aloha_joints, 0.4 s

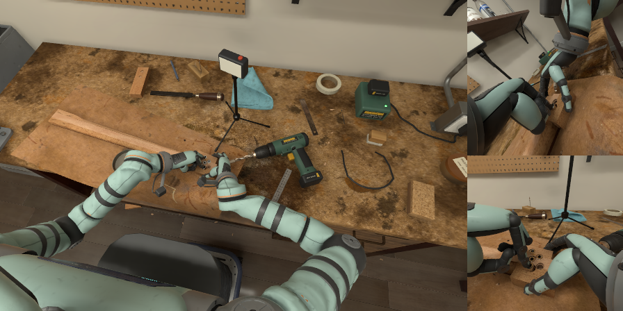R joints 36 45 -66 118 16 -61 139, 422 -40 26, 17 69 -71, 97 -23 1, 67, tips 12 -3 105, 17 77 106, 3 77 106. L joints 16 15 -32 115 48 -71 20, 404 -13 46, 16 -31 -94, -66 67 -33, 0, tips 18 -37 67, 14 -43 105, 5 -36 62. Torso joints 334. Base. Camera 119 -211 750, 44 12 -89, 20 -98 -4
[0.286, 0.265, -0.562, 2.015, 0.831, -1.234, 0.357, 0.00, 0.018, -0.037, 0.067, 0.014, -0.043, 0.105, 0.005, -0.036, 0.062, 0.637, 0.789, -1.159, 2.068, 0.281, -1.069, 2.425, 0.83, 0.012, -0.003, 0.105, 0.017, 0.077, 0.106, 0.003, 0.077, 0.106, 0.334, 0.000, 0.000, 0.000]

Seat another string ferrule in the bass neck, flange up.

[0.289, 0.263, -0.563, 2.016, 0.831, -1.245, 0.364, 0.00, 0.018, -0.037, 0.068, 0.013, -0.045, 0.105, 0.005, -0.036, 0.062, 0.639, 0.790, -1.159, 2.069, 0.286, -1.069, 2.425, 0.64, 0.016, 0.024, 0.105, 0.018, 0.061, 0.106, 0.002, 0.069, 0.106, 0.334, 0.000, 0.000, 0.000]
